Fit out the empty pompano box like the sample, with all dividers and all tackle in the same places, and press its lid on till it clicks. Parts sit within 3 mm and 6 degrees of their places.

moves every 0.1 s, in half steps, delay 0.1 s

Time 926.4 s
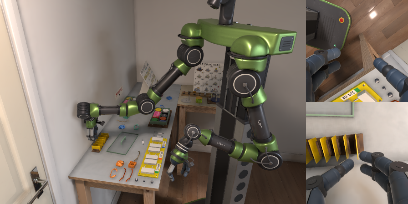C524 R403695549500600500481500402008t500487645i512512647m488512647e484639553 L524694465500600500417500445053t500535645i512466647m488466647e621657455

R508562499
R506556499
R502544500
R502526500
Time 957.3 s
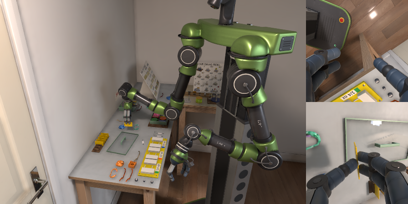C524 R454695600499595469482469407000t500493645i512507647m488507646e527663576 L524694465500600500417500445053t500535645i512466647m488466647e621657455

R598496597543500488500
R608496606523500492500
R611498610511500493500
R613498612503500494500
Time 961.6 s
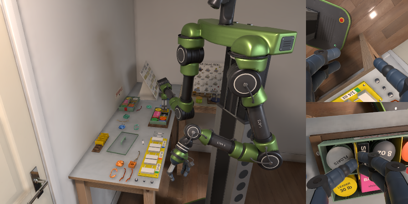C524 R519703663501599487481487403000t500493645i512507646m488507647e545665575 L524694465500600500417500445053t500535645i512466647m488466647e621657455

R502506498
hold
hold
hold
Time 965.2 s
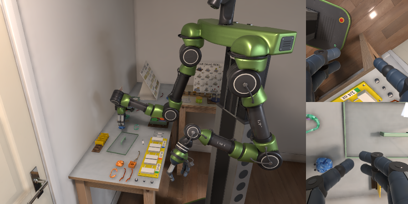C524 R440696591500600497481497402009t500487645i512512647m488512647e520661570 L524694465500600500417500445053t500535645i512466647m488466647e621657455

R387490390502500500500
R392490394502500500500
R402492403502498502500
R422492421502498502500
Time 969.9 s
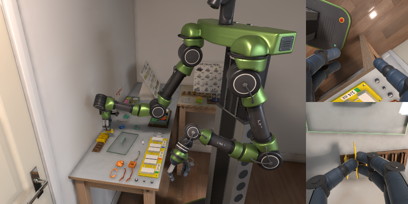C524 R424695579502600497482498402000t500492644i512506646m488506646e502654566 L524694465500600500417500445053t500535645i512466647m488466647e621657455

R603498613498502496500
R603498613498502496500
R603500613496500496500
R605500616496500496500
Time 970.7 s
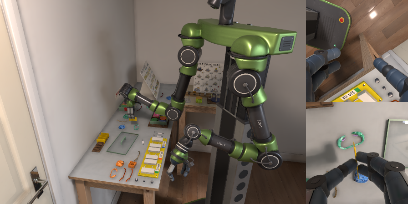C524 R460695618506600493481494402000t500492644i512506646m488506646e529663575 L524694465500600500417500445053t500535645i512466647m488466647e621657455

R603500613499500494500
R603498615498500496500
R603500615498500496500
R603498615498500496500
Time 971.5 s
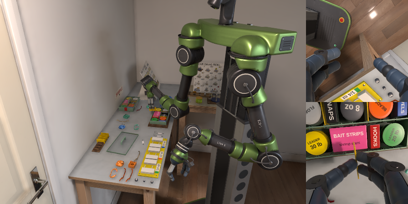C524 R496695657511599488479491403000t500492644i512506646m488506646e537664581 L524694465500600500417500445053t500535645i512466647m488466647e621657455

R548518555500500498500
R527516529
hold
hold
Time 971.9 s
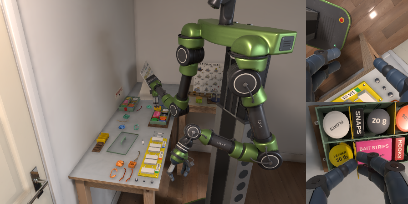C524 R504698666511599488479490403000t500492644i512506646m488506646e538663584 L524694465500600500417500445053t500535645i512466647m488466647e621657455

hold
hold
R502498500
R502500500
R500502500498502500500
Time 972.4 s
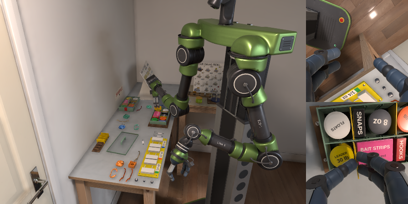C524 R504698666512599488479491403000t500492644i512506646m488506646e538663584 L524694465500600500417500445053t500535645i512466647m488466647e621657455

R500506498
R500508498
R500508498498500500500
R498506500t500510496i500490495
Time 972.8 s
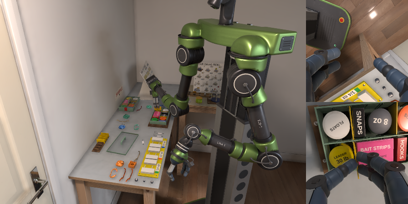C524 R504699666512598487478490403000t500492644i512506646m488506646e538663585 L524694465500600500417500445053t500535645i512466647m488466647e621657455

R498504500
R498506500
R500506500
R502508498502500504500
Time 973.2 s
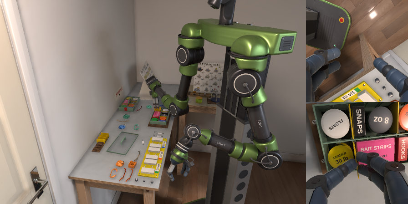C524 R504700666512598486478489403000t500492644i512506646m488506646e537663585 L524694465500600500417500445053t500535645i512466647m488466647e621657455

R504508498501500508500
R506508497503500514500
R508508497502500518500
R510510497504500519500
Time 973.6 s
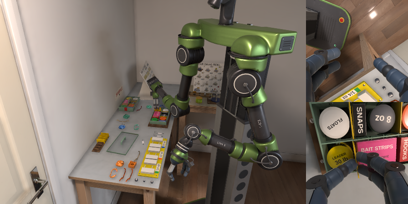C524 R504702666507599488479489403000t500492644i512506646m488507646e539664583 L524694465500600500417500445053t500535645i512466647m488466647e621657455

R510512497503500514500
R502498500500500498500
hold
hold
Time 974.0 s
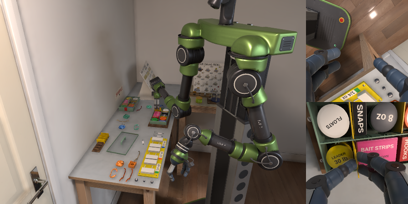C524 R504702666502599489480489403000t500492644i512506646m488507646e541664581 L524694465500600500417500445053t500535645i512466647m488466647e621657455

hold
hold
R500498498
hold
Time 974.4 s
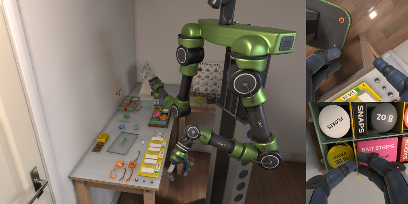C524 R504702666503599488479489403000t500492644i512506646m488507646e540664582 L524694465500600500417500445053t500535645i512466647m488466647e621657455

R500484500i500490496m500490495
R500468500
R500468500
R502480498
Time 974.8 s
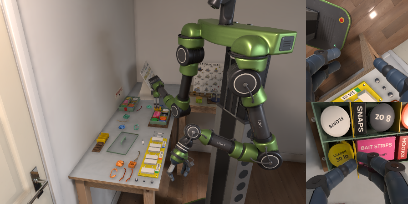C524 R504699666503599489479490403000t500492644i512506646m488506646e540664582 L524694465500600500417500445053t500535645i512466647m488466647e621657455

hold
hold
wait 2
R502500498498502502500
R504502496
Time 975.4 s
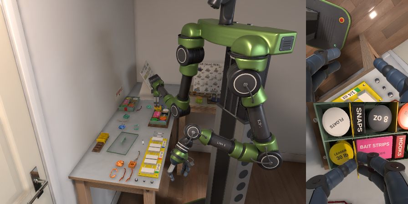C524 R504697666503599489480489403000t500492644i512506646m488506646e539664583 L524694465500600500417500445053t500535645i512466647m488466647e621657455

R504504496
R502508496500502500500
R502508498
R502510498
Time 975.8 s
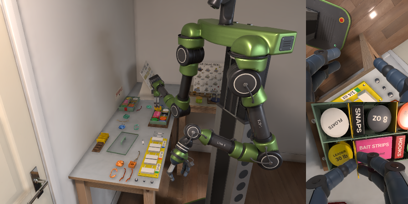C524 R505698665502599488479488403000t500492644i512506646m488506646e540664583 L524694465500600500417500445053t500535645i512466647m488466647e621657455

R500508498
R498508500
R496506500
R498506500
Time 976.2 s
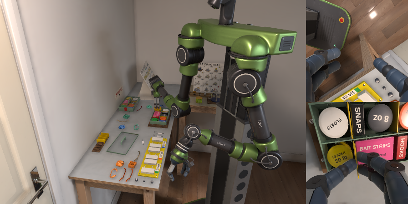C524 R504700665502599488478488403000t500492644i512506646m488506646e540664582 L524694465500600500417500445053t500535645i512466647m488466647e621657455

R500506498502500502500
R502508498502500504500
R506508499503500510500
R508510499502500516500
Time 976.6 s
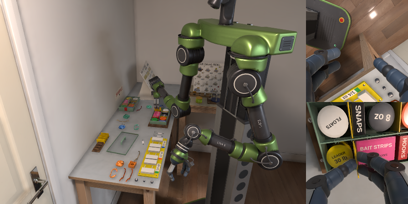C524 R504701665502599488478489403000t500492644i512506646m488506646e540664582 L524694465500600500417500445053t500535645i512466647m488466647e621657455

R508510497504500519500
R508510497502500518500
R506508497503500512500
R504508498501500508500
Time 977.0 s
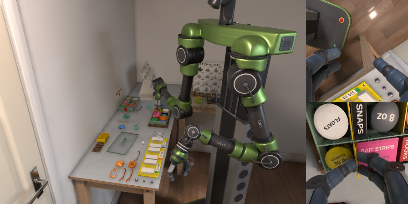C524 R505703665492599490479488403000t500492644i512506646m488506646e543665578 L524694465500600500417500445053t500535645i512466647m488466647e621657455

hold
hold
hold
hold
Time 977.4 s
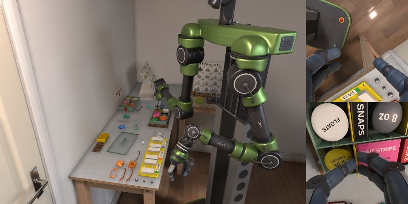C524 R505704665488599491480488403000t500492644i512506646m488506646e544665577 L524694465500600500417500445053t500535645i512466647m488466647e621657455

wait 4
Rt500506498i500494498m500494498
Rt500501500i500499500m500499500
Rt500499500i500501500m500501500
Rt500497500i500503500m500503500
Rt500497499i500503499m500503499
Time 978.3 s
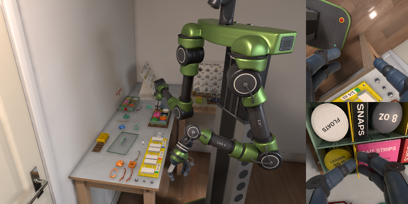C524 R505704665488599491480488403000t500491645i512507647m488507647e544665577 L524694465500600500417500445053t500535645i512466647m488466647e621657455

hold
Rt500499500i500503500m500502500
Rm500502500
R502494498t500499501
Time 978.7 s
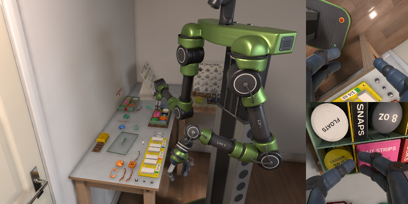C524 R505704665488599490480488403005t500488644i512510646m488510646e544665577 L524694465500600500417500445053t500535645i512466647m488466647e621657455

R502482498
R491474487i500501500
R468472464502500498500t500499500
R440478435
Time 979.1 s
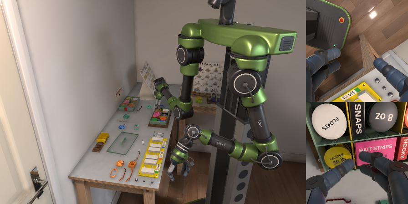C524 R505701664488599491480488403007t500488645i512511647m488511646e544665577 L524694465500600500417500445053t500535645i512466647m488466647e621657455

R415484409502500496500
R401488393502498496500
R394490384502498496500
R392492382
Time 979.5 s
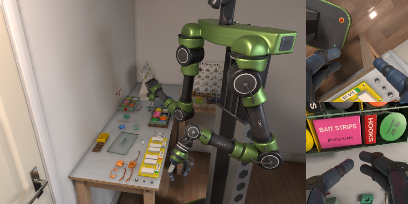C524 R490699649491599493480491402008t500487645i512512647m488512646e544665573 L524694465500600500417500445053t500535645i512466647m488466647e621657455

R392492382502500498500
R392492382502500498500
R390492382502500496500
R390492382
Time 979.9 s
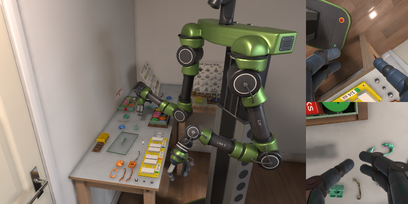C524 R470697629493600495480494402008t500487645i512512647m488512646e542665572 L524694465500600500417500445053t500535645i512466647m488466647e621657455

R390492382500498498500
R390492382500498498500
R390492382502498496500
R390492382
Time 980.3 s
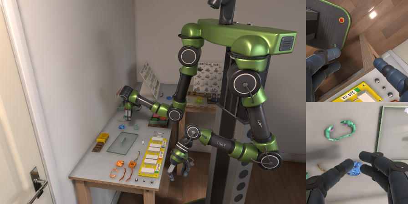C524 R453696612495600496480495402008t500487645i512512647m488512646e532664573 L524694465500600500417500445053t500535645i512466647m488466647e621657455

R392490382502500496500
R392490382
R392490382502498496500
R395490384
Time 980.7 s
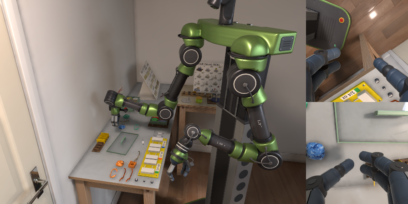C524 R430695589498600498480498402008t500487645i512512647m488512646e514659570 L524694465500600500417500445053t500535645i512466647m488466647e621657455

R401490391502498498500
R414492404
R432492424500500498500
R455494449
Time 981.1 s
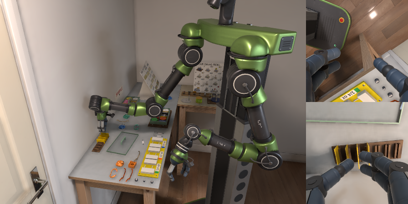C524 R413694571500600500481500402008t500487645i512512647m488512646e497650564 L524694465500600500417500445053t500535645i512466647m488466647e621657455

R477496473
hold
R500498498500500502500
hold
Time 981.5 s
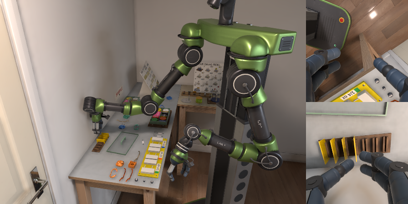C524 R408694566500600500481500402008t500487645i512512647m488512646e490645561 L524694465500600500417500445053t500535645i512466647m488466647e621657455

hold
R502518502
R502538504500498500500
R504558504
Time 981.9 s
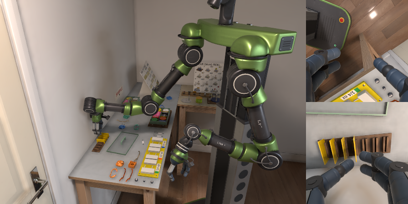C524 R408695566500600500481500402008t500487645i512512647m488512646e490645561 L524694465500600500417500445053t500535645i512466647m488466647e621657455

R504562502
R504556500
R502544500
R502526500
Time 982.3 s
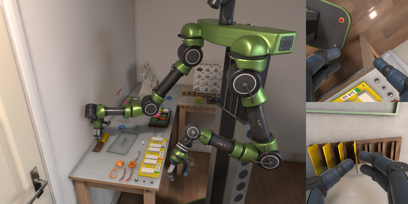C524 R408706567500600500482500402008t500487645i512512647m488512646e491646561 L524694465500600500417500445053t500535645i512466647m488466647e621657455

R502510500
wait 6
R502498502
hold
hold
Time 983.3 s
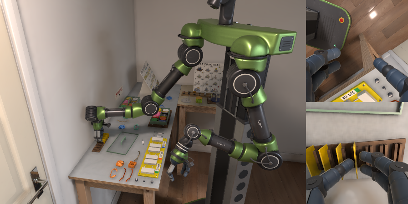C524 R408708567500600500482500402008t500487645i512512647m488512646e491646561 L524694465500600500417500445053t500535645i512466647m488466647e621657455

hold
Rt500503500i500496500m500497500
Rt500504500i500495500m500496500
hold
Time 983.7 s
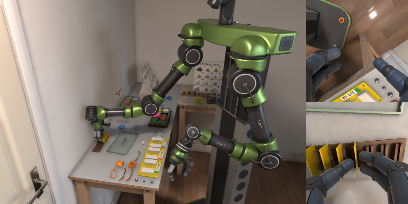C524 R408708567500600500482500402007t500487645i512512647m488511646e491646561 L524694465500600500417500445053t500535645i512466647m488466647e621657455

Rt500504500i500495500m500496500
R502494500t500504500i500496500m500496500
R502482500t500499500i500499500m500501500
R502468500t500504498i500496498m500497499
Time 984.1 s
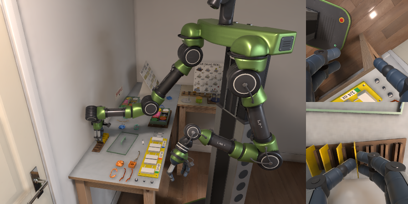C524 R408708567500600500482500402000t500491646i512507647m488508647e491646561 L524694465500600500417500445053t500535645i512466647m488466647e621657455

R502452500t500509495i500493496m500494497
R506444503t500513494i500491495m500491496
R524442519
R548450541498500498500i500491496m500491496
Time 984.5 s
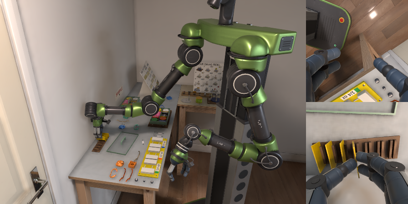C524 R408701567500600500482500402000t500492644i512506646m488507646e491646561 L524694465500600500417500445053t500535645i512466647m488466647e621657455

R579466569496502496500
R601482589496502496500
R616494601496502496500
R620498605496500496500
